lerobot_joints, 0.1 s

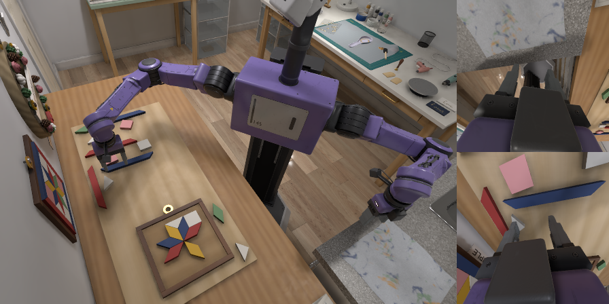R joints 154 99 28 101 47 111 -79, 418 -520 76, 2 2 -100, -77 64 0, 62. L joints 139 104 60 133 -28 -144 122, 330 389 187, 0 0 -100, 53 -85 0, 55. Torso joints 750. Base. Camera 863 53 934, -61 -18 -77, -36 93 7
{"right_j1.pos": 153.5, "right_j2.pos": 99.2, "right_j3.pos": 27.6, "right_j4.pos": 101.4, "right_j5.pos": 46.7, "right_j6.pos": 111.4, "right_j7.pos": -79.2, "right_grip.pos": 66, "left_j1.pos": 139.4, "left_j2.pos": 103.9, "left_j3.pos": 60.5, "left_j4.pos": 132.6, "left_j5.pos": -27.7, "left_j6.pos": -144.2, "left_j7.pos": 121.7, "left_grip.pos": 59, "t1.pos": 750.4, "forward.pos": 0.0, "left.pos": 0.0, "turn_left.pos": 0.0}

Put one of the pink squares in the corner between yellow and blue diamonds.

{"right_j1.pos": 144.0, "right_j2.pos": 107.1, "right_j3.pos": 40.8, "right_j4.pos": 97.2, "right_j5.pos": 37.9, "right_j6.pos": 116.9, "right_j7.pos": -100.3, "right_grip.pos": 66, "left_j1.pos": 139.4, "left_j2.pos": 103.9, "left_j3.pos": 60.5, "left_j4.pos": 132.7, "left_j5.pos": -27.7, "left_j6.pos": -144.2, "left_j7.pos": 121.7, "left_grip.pos": 59, "t1.pos": 750.5, "forward.pos": 0.0, "left.pos": 0.0, "turn_left.pos": 0.0}
